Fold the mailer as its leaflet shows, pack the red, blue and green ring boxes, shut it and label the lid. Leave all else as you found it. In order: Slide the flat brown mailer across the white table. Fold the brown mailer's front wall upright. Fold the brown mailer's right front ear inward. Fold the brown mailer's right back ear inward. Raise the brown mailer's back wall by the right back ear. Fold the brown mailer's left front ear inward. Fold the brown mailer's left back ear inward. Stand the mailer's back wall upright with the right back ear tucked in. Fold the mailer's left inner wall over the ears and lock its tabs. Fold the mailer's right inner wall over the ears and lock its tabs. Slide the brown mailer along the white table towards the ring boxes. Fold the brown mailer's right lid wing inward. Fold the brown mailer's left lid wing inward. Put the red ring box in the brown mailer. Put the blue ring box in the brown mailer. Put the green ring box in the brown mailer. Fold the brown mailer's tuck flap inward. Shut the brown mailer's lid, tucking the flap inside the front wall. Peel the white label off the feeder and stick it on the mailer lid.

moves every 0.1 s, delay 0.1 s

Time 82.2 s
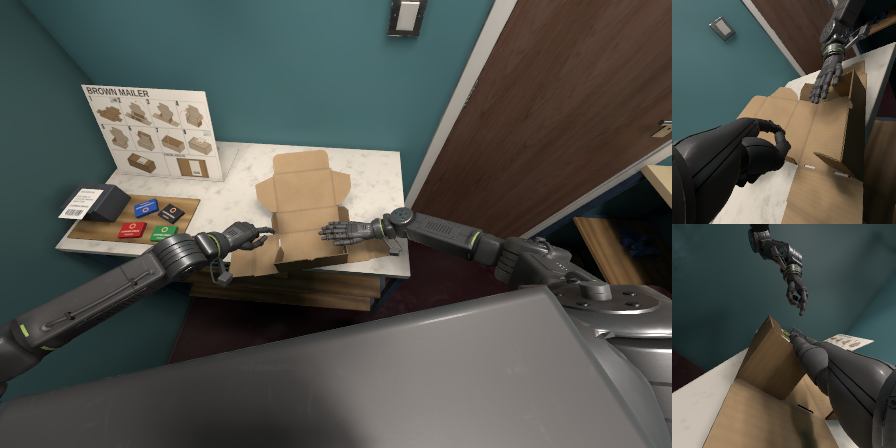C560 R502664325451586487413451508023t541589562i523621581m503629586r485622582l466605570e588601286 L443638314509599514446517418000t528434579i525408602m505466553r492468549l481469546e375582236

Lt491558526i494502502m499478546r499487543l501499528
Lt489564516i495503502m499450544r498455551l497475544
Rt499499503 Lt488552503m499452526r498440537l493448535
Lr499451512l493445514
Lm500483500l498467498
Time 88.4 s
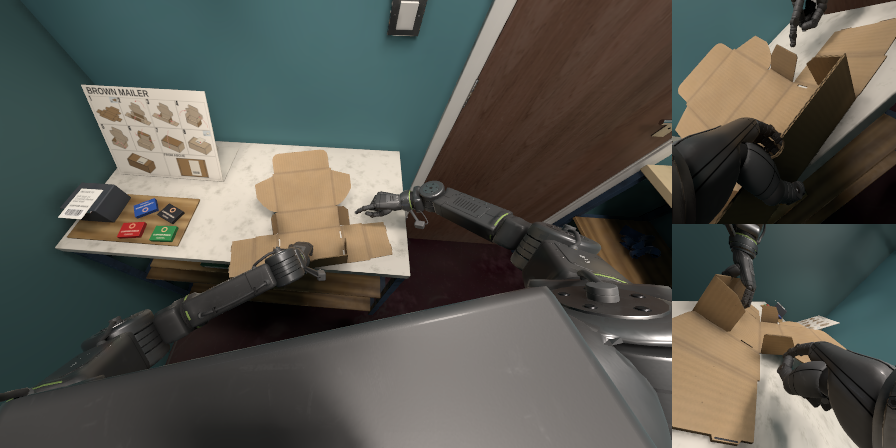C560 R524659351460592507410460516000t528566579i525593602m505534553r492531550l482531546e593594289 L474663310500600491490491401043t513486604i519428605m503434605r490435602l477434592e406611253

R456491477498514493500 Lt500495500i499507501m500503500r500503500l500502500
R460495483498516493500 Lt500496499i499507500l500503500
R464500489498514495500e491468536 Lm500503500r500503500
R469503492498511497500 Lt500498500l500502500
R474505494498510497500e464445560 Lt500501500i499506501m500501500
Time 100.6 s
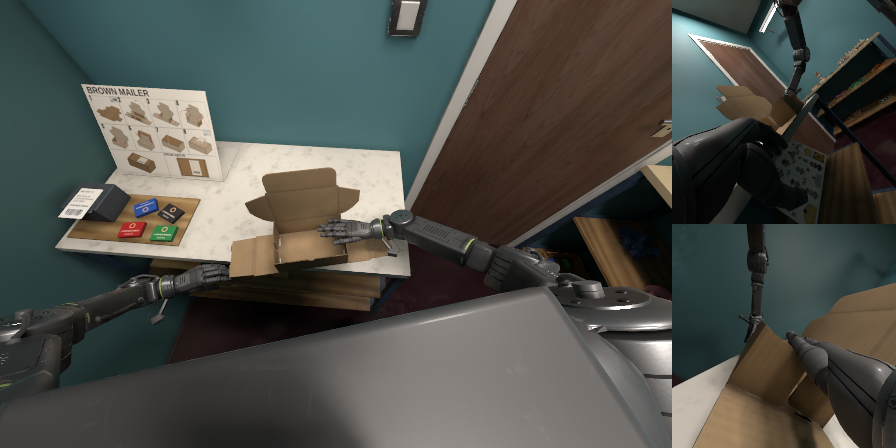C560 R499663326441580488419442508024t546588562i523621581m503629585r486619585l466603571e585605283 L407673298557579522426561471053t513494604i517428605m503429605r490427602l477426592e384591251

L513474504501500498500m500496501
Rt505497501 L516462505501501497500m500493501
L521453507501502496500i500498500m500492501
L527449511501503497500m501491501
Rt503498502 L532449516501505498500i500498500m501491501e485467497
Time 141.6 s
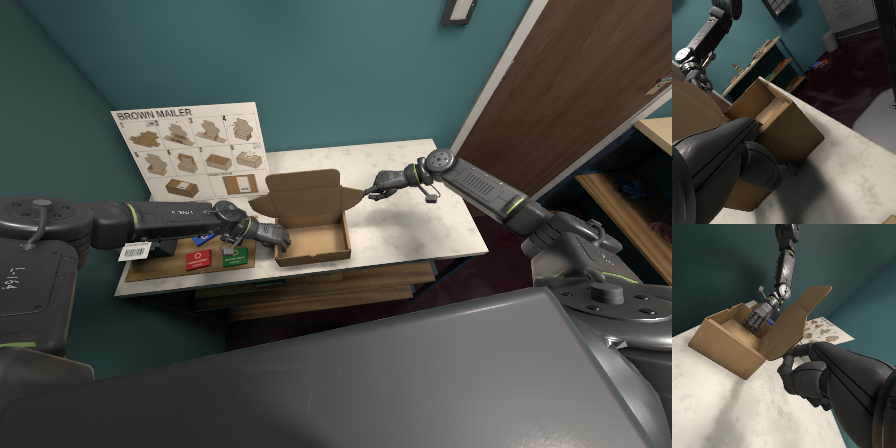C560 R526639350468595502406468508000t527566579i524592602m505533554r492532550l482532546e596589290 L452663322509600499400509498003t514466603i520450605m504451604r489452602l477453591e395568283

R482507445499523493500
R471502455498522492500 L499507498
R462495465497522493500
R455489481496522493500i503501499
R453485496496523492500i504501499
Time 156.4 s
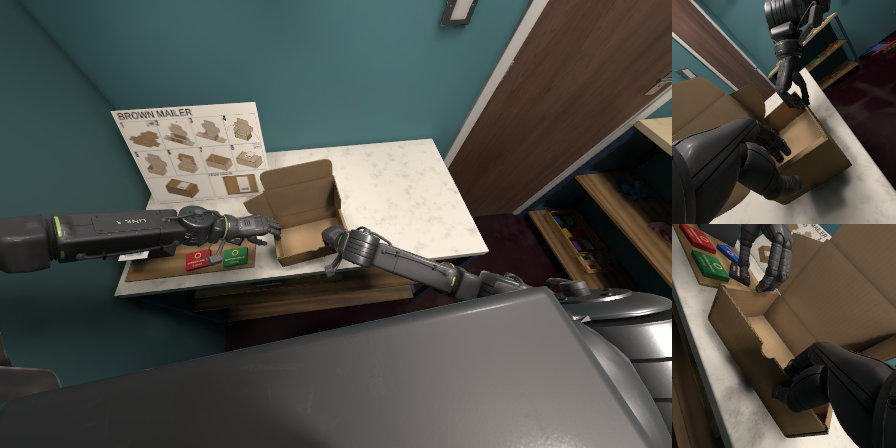C560 R492654318498600503444496583000t514535604i518546606m504543604r490539602l477541592e578614272 L447644321521597510411523460027t513480605i518440605m503441605r490440602l477439592e379558268

L437485501502492495500
L435490506
L435493510501497499500
Rt499525487 L438495511500498500500
L454496508500498500500
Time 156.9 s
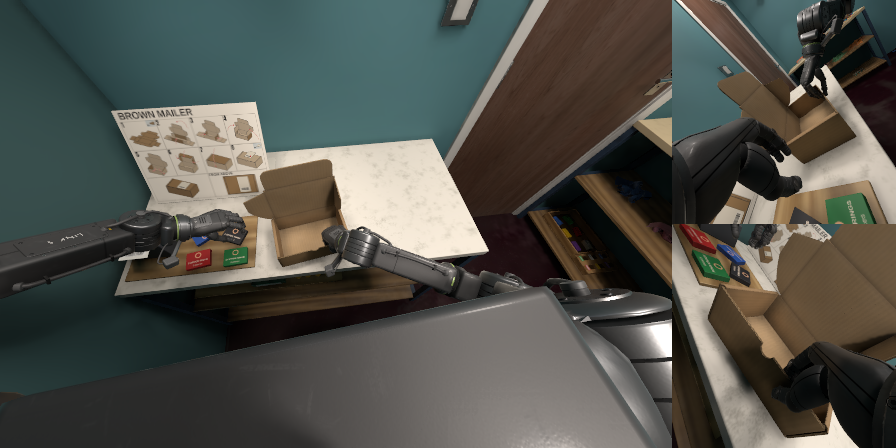C560 R493654319498600503444496583000t514535604i518546606m504543604r490539602l477541592e578614273 L424638322526595516418531451028t513481605i518440605m503440606r490440602l477439592e371558251

hold
hold
hold
hold
hold
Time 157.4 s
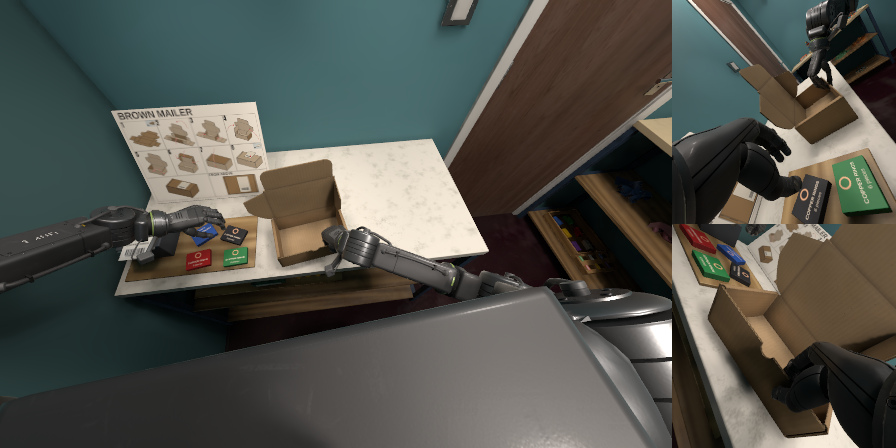C560 R492654319498600503444496583000t514535604i518546606m504543604r490539602l477541592e578614272 L412637324526595516419531450028t513481605i518440605m503440606r490440602l477439592e371558250

hold
hold
L501500499
hold
Rt498525487m500496498r501496498
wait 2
Lt503499500i500497500m500499500
Lt523489498i501481500m500490502r500495501l500499500
Lt540471488i502462493m500465501r499481502l497491499
Lt540455474i504447479m500449493r498463497l494480496
Lt519447464i503461480m500447482r497452486l491466486
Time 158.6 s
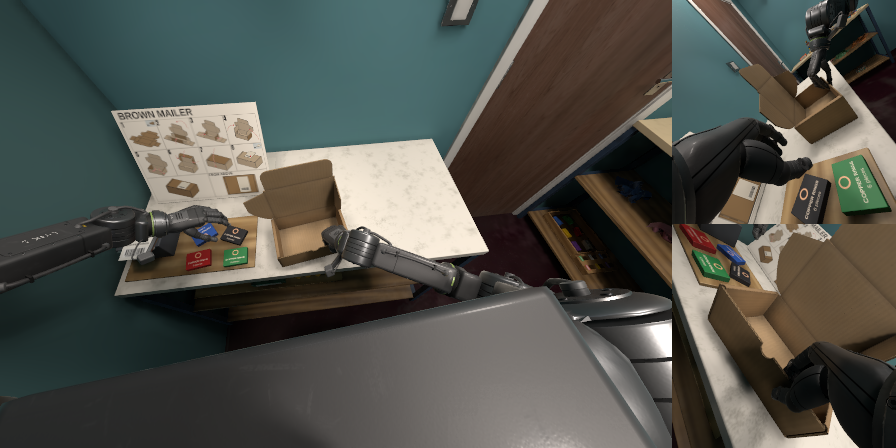C560 R493654319498600503444496583000t514535604i518546606m504543604r490538602l477541592e578614272 L412637324526595516419531450036t543465600i519414603m503419609r489429604l476434592e371559250

Lt497456466m500467483r497461483l493470484
Li501493493l495479485
Lt491489492i501498499m500497497
Lt497501503i501504504m500517510r500507505l499498498
Lt495509511i502516513m501564511r502541515l502519512
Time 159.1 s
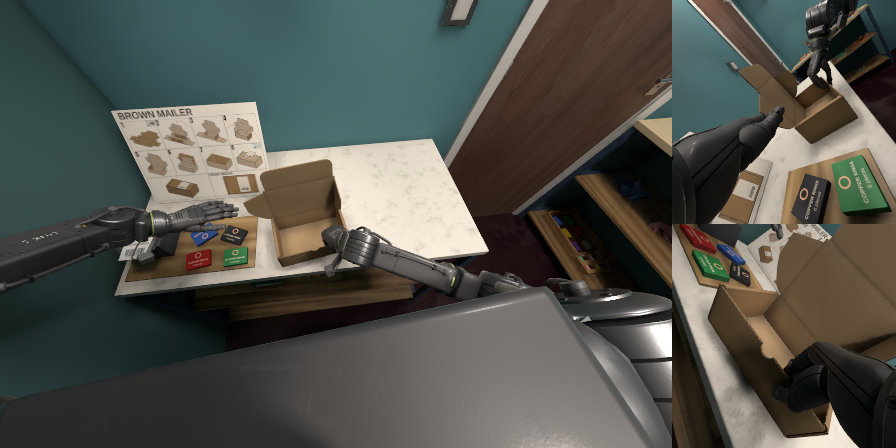C560 R493654319498600503444496583000t514535604i518546606m504543604r490538602l477541592e578614272 L412637324526595516419531450022t550414563i522382585m503377592r486383587l467399574e371559250

Rt497524488m499497499 Lt487515515i502520514m501587480r505577495l510555508
Lt481516513m501568452r505574461l514568481
Lt483512506i501508505r503545451l510549462
Lt491506502i500507503l507518463
Lt497503500m500500493l503501483
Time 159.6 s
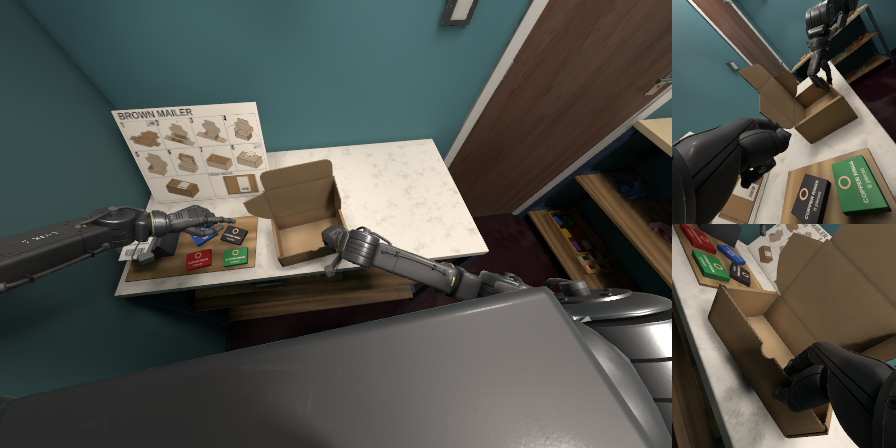C560 R493654319498600503444496583000t514535604i518546606m503543605r490538602l477541592e578614272 L412637324526595516419531450000t529432579i525403600m504466558r491469558l480469556e371559250

Lt499502501m500500497r500500495l501499494
R501503499 L504500511501503499500r500499496
R501505499 L509502532502508498500t500501500
R501507499 L517503549502512497500
L525502554502512498500
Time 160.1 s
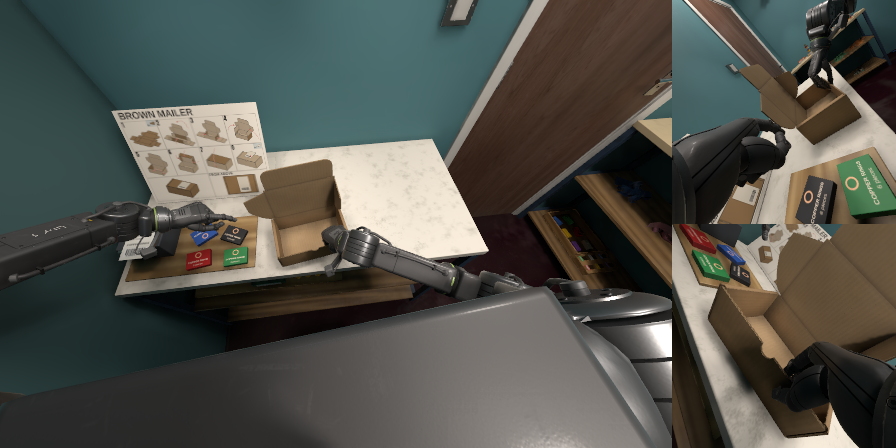C560 R493654319498600503444496583000t513535604i518546606m503543605r490539602l477541592e578614273 L413638330528595516417532454000t528434580i524408602m504466554r491469550l481468546e372560253

L529501535
L528499503501501500500t499500500
L527500473500494501500
L527502454499485502500
L532504449498480503500
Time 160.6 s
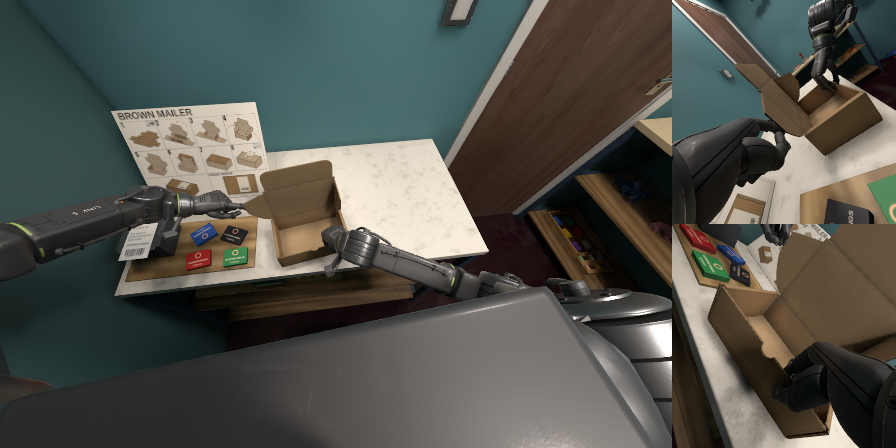C560 R492654319498600503444496583000t513535604i518546606m503543605r490538602l477541592e578614272 L423638335530594515415533458000t527434579i524408602m504466554r491468550l481468546e378563264

L538504454497477505500
L543501465495476506500
Rt496524487 L547496480494476507500i502500500
L546490497493476507500i503500500
L543486512492476507500e526469553
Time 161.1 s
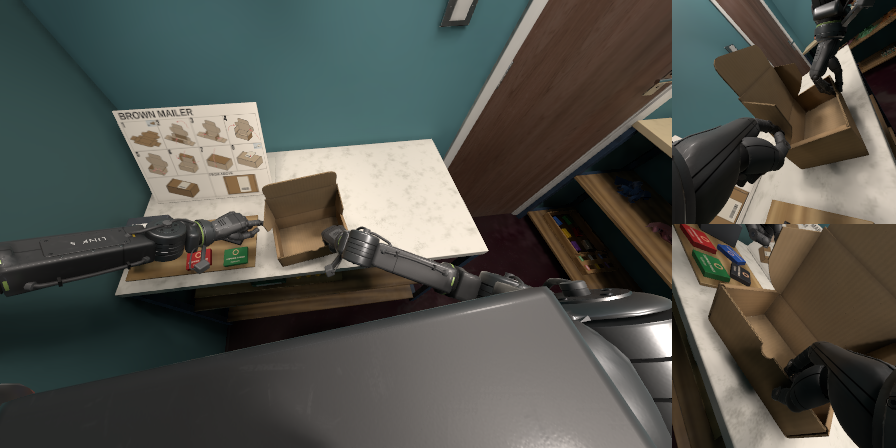C560 R492654319498600503444496583000t513535604i518546606m503543604r490538602l477541592e578614273 L438639322518597518431525432000t527434579i522409602m504466554r491468550l481468546e373557257

L536487526492477507500e531478553
L529491537493478506500i503496499e531491546
L521496541494481504500e528502537
L513502540497485502500
L506507534499490501500i500495498
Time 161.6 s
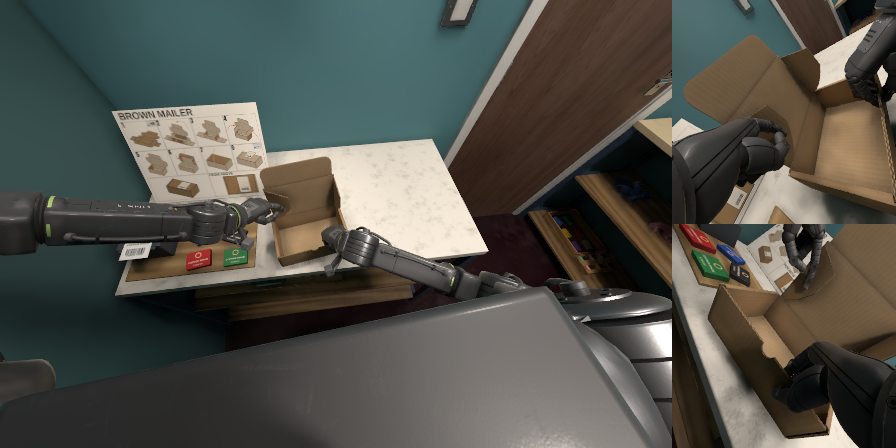C560 R492654319498600503444496583000t513535604i518546606m503543605r490538602l477541592e578614273 L450636332506599512453513413000t527434579i526410603m504466554r491468550l481468546e384550275

L501511529i500495498
L499508517500498500500
L500500501500501500500i499494498
Rt496523488i498480490m501496498 L501493485500502500500i499495498
L500488474500503501500i498495498e485498483
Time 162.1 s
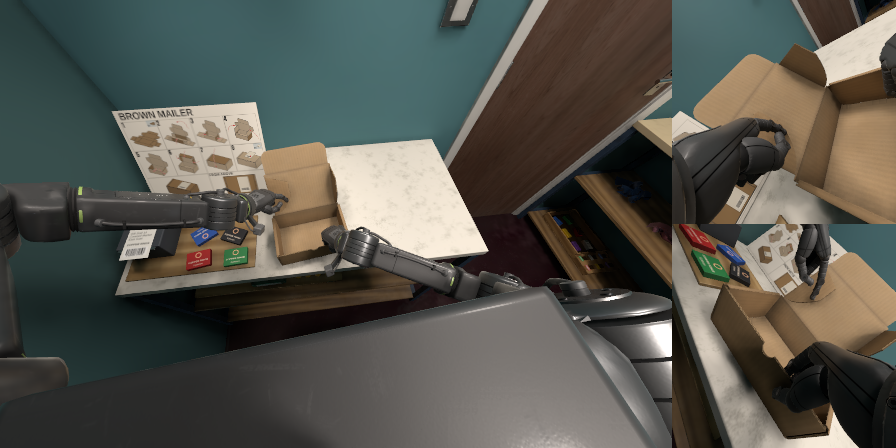C560 R492654319498600503444496583000t513535603i518547606m503543605r490538602l477541592e578614273 L450638339506599511458513410000t527434579i527409602m504466554r491468550l481468546e388553280

L497488469500504501500i498495498
L494489466500504500500i497497499
L491492466i497498500e478503470
L487495468500503500500i497499500e479506468
L484497470
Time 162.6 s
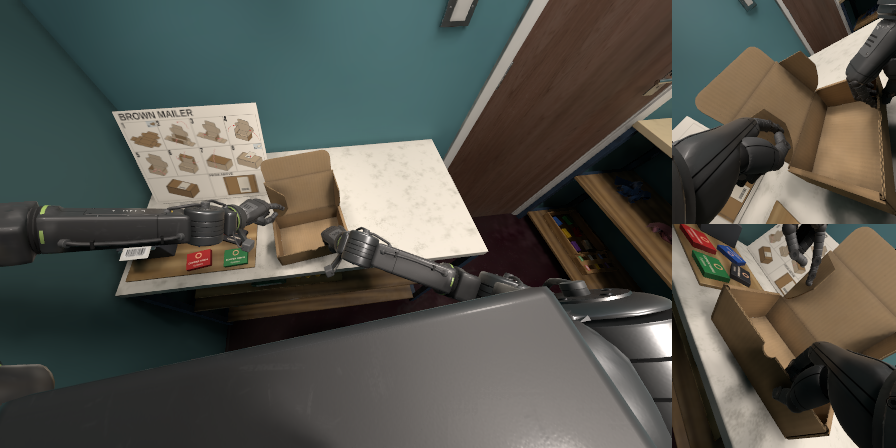C560 R492655319498600503444496583000t513535603i517546606m504543605r490538602l477541592e578614272 L449634329506599512454513412000t527434579i524404601m504466554r491468550l481468546e381552272

L482498472i500499500
L481497469i501502501e481503462
L482495462i502504501e480505454
L486494464e483505457
L492495474e489503470
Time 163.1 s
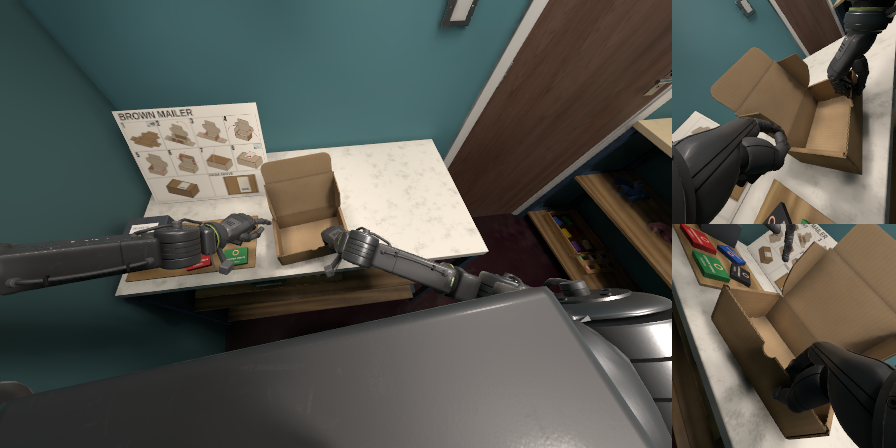C560 R492655319498600503444496583000t513535603i517546606m504543605r490538602l477541592e578614272 L442633317506599512453513413000t527434579i523406602m504466554r491468550l481468546e373554257

Rt495522489i499479490 L497497487
L500499496499500500500
hold
hold
Rt495523488i498480491m500497499r500497498
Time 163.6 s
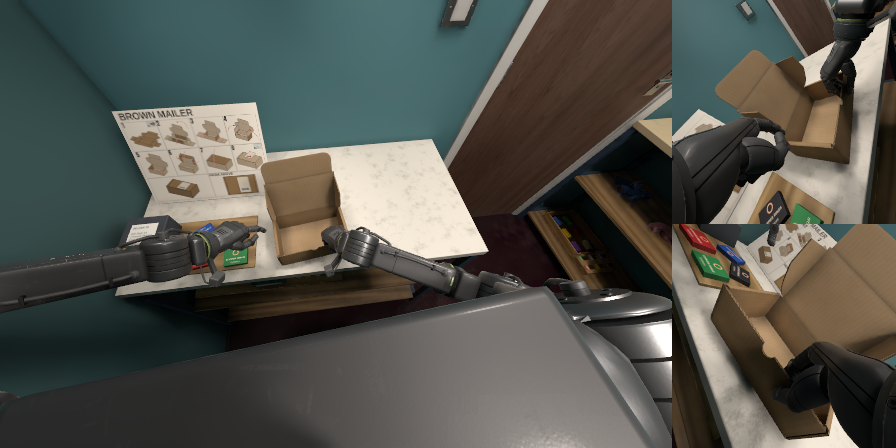C560 R492655319498600503444496583000t513535604i518546606m504543604r490538601l477541592e578614273 L440632311506599511453512413000t527434579i524408602m504466554r491468550l481468546e371555250

Le499505496
Le498514489
Le498523483
Ri499479490 Le498526480
Le500528480
Le501526481
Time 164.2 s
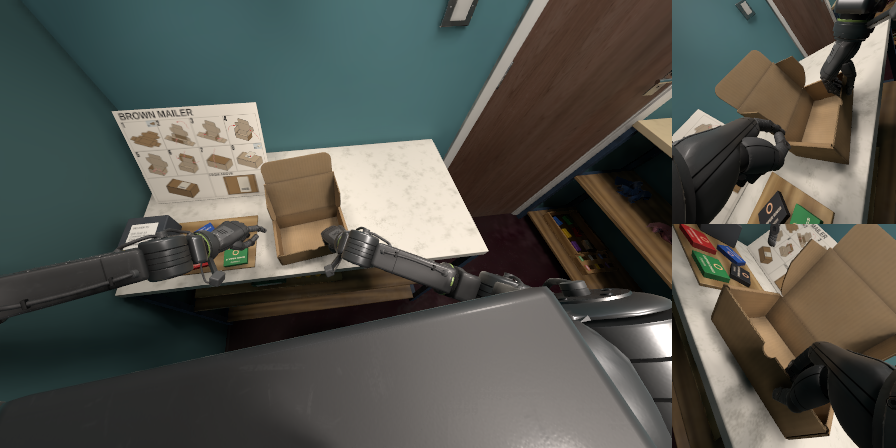C560 R492654319498600503444496583000t512535603i517546606m503543605r490538601l477541592e578614273 L440632311506599511453512413000t527434579i524408602m504466554r491468550l481468546e370560246

Le502526481
Le503525482
Le505527482
Le506528482
Le508530481
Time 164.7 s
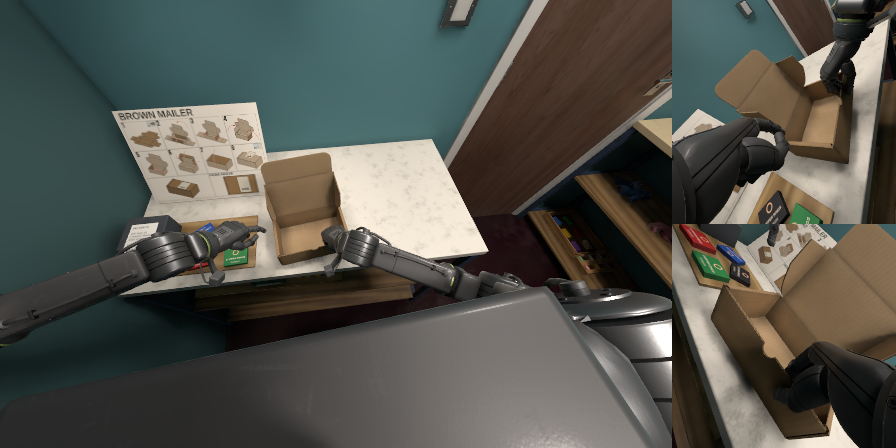C560 R492654319498600503444496583000t512535604i517546606m503543605r490538601l477541592e578614273 L440632310506599510453512413000t527434579i524408602m504466554r491468550l481468546e371570239

Le510532480
Le513534480
Le516537478
L501499500e521541478
Le527545476
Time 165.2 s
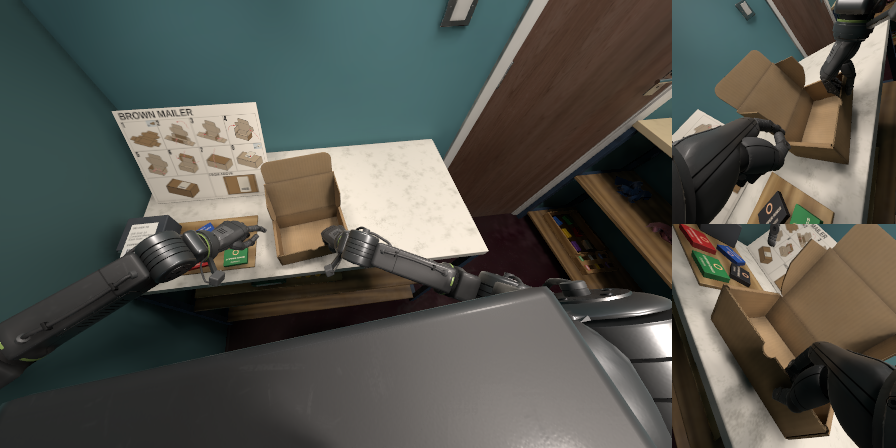C560 R492654319498600503444496583000t513535604i517546606m503543605r490538601l477541592e578614273 L440632311506599510452512413000t527434579i524408602m504466554r491468550l481468546e375583232

Le529543478
hold
hold
L500500500
hold
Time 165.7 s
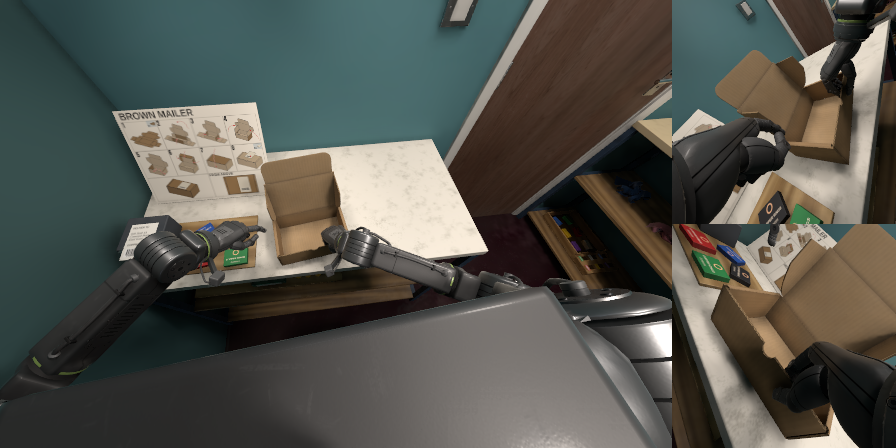C560 R492655319498600503444496583000t513535604i517546606m503543605r490538601l477541592e578614273 L440632311506599511453512413000t527434579i524408602m504466554r491468550l481468546e383596225

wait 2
Lt500503503i499500500m500500501
Rt495522489i498479489m500496498r501498499 Lt499518517i497501501m500503512r500502505l500501501
Lt494542526i495502502m500487539r500500526l502505513
Lt490563522i495503502m499463549r498471551l499491537
Ri497481491 Lt488556511m499445538r498449547l495460544
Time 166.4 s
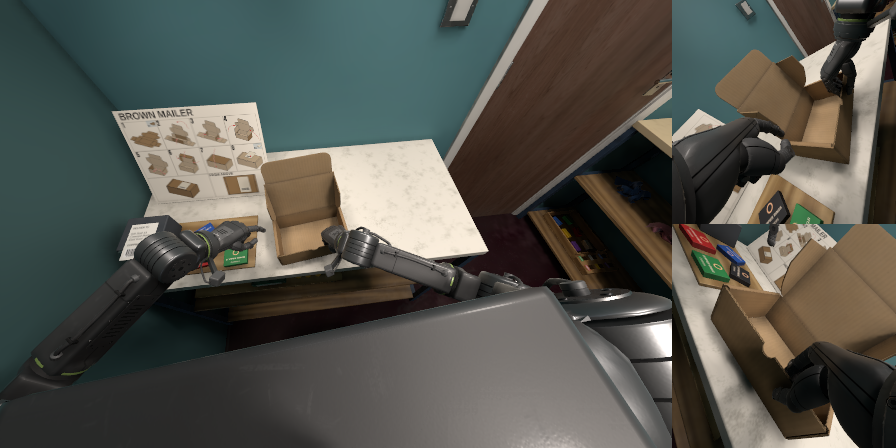C560 R492655319498600503444496583000t513535604i518546606m503543605r490538601l477541592e578614273 L439632311506599511453512413000t526449594i522408603m504469568r492471557l482471548e384597225

Lt490540500i498502501m499454516r498441526l493441527
Lt494520496l497455507
Lm500490499r500483498l500478495
R501500500500500500500 Ll500491495
hold
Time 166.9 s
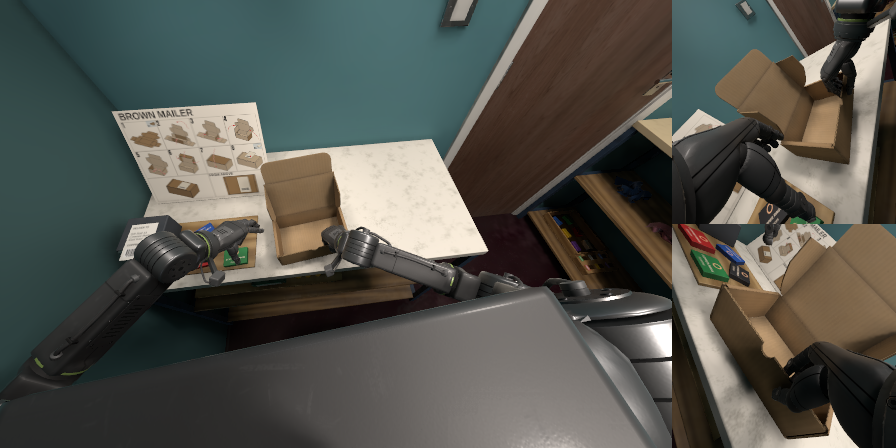C560 R492655319498600503445496583000t513535604i520546606m503542605r490538601l477541592e578614273 L439632311506599511453512413081t513509604i518411604m503413606r489411603l477418589e384597225

Lt500501500
hold
hold
R501500499500500500500
hold
hold
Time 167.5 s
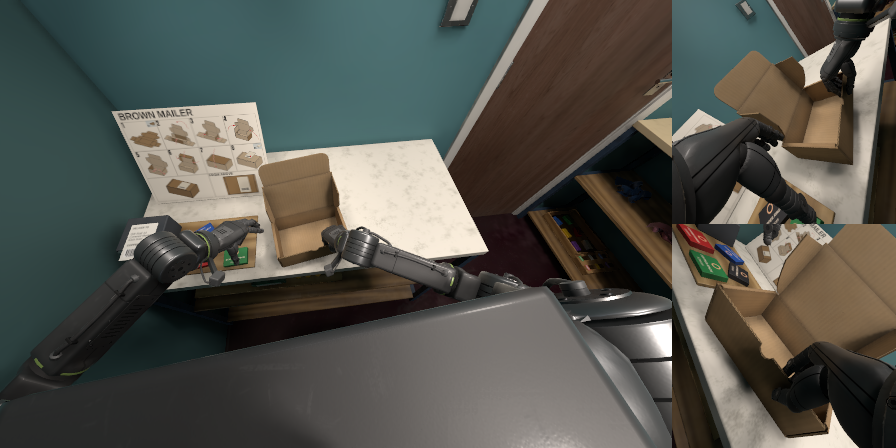C560 R492654319498600503445496583000t513534604i520546606m503542605r490539601l477541592e578614272 L439632310506599511453512413081t513511603i518411604m503411605r489410602l477415587e384597224

hold
Rt496515494i497489495m501498499r500498499 L489497499502493500500t500496501i500504501m500504500r500504500l500504502
Rt499503499i499498499m500499500r500499500 L477495499503486499500t500495501i500505501m500505500r500505500
Rt500499500i500501500m500501500r500501500l500501500 L467495499504480499500i500505501
R501498499t500499500i501502500m499502500r500501500l500502500 L462496500504478499500t500494500i500505500m500505500r500504500
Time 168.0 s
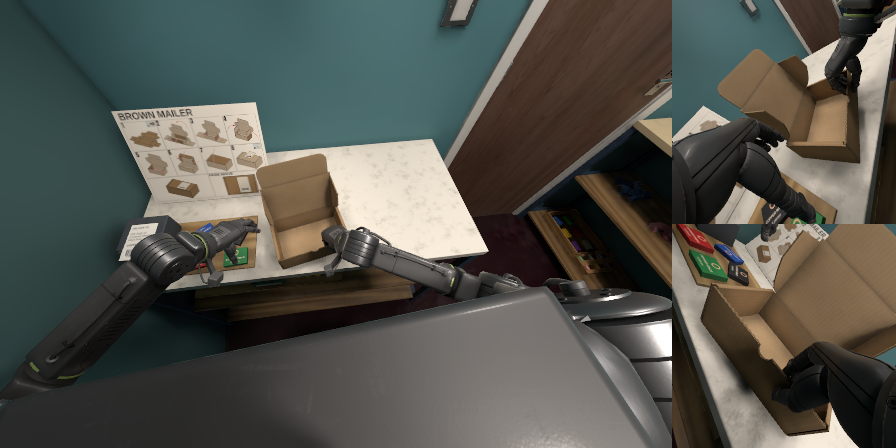C560 R492654319498600503445496584000t513533604i519546606m503543605r490539602l477541592e578614272 L437631310505599512458513410081t513508604i518414605m503414605r490413602l477419589e383596222

R501488497503501502500t500498500i501502500m500502500r500503500l500503500 L458501500503477499500t500498501i500501500m500500499r500504500
R503476496506503504500t500498500i501502500m500503500l500503500 L454505500501477500500t500487502i500506501m500503500
R511466500508500505500t499493500i500508500m500509500r500509500l500510500 L450510500500476500500t500499500i500501500r500501500
R522463507508495505500t499488500i499512499m500512500r500519501l500516500 L448514500499476500500t500490501i500506501m500504501r500501500
R535466515506489504500t500487500i499513499m500513500r500515500l500519500 L446517500499476500500t500480499i500511501m500506500
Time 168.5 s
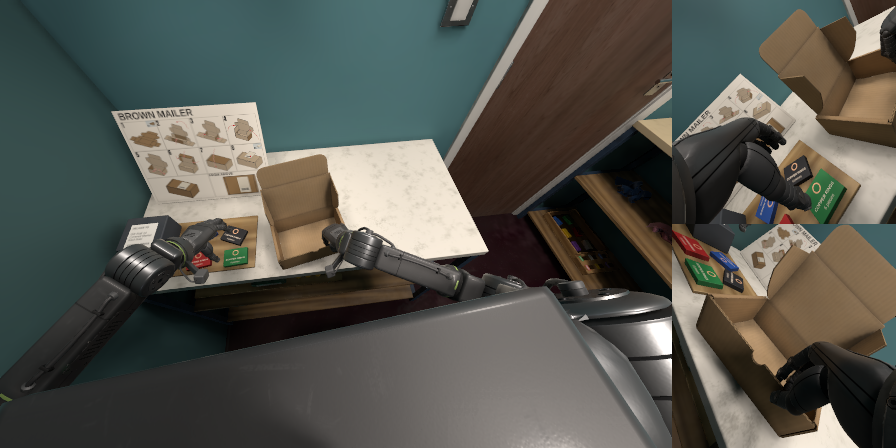C560 R493650318496600507446492584004t513531604i520549606m503546605r490542602l477544592e580614271 L422631311503599516483517403069t513499606i518420606m503417605r490418602l477420590e383593213

R546471521504485503500t500491500i498508499m500510500 L446518501499476501500t501469497i499516500m500509500
R555479523502487502500r500506499 L446519500498476501500t500509499i500495499m500499500
R560484523500490500500i499501500 L449518500498477501500m500496500
R563488521499493499500t500499500m501501500 L462513499499483501500
R560489520498494499500
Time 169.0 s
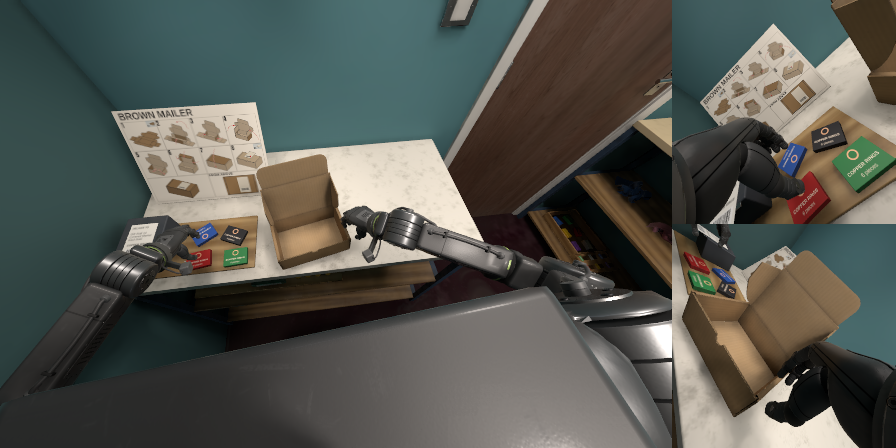C560 R510638326490599512435484574032t513517604i518562605m503561605r490561602l476564592e599598274 L398639311498599515518515403057t513492606i517424606m504422606r490419602l477420590e385596209

R545492514
hold
R511498503 Lt500501499
hold
hold
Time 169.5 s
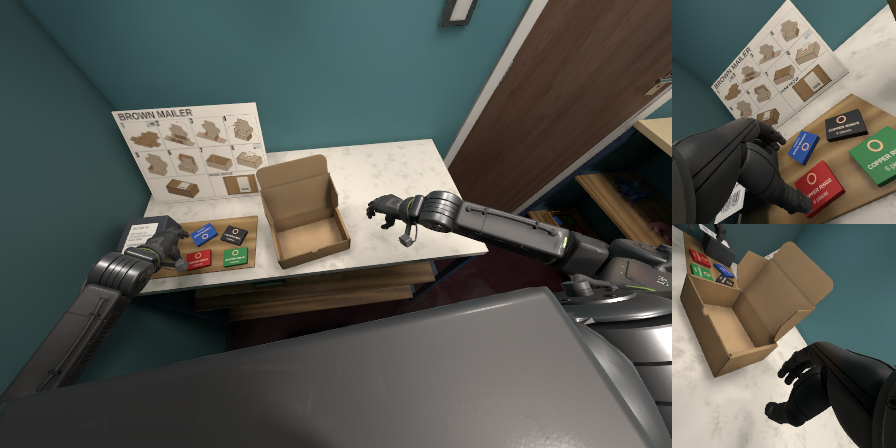C560 R525635331490599510431486571033t513517604i518562605m504562605r490562602l476564592e610582274 L393641311496599514526515405070t513502605i518419605m503420605r490419602l477420590e387597209

hold
R500500499
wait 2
R501500498
hold
R501500498
hold
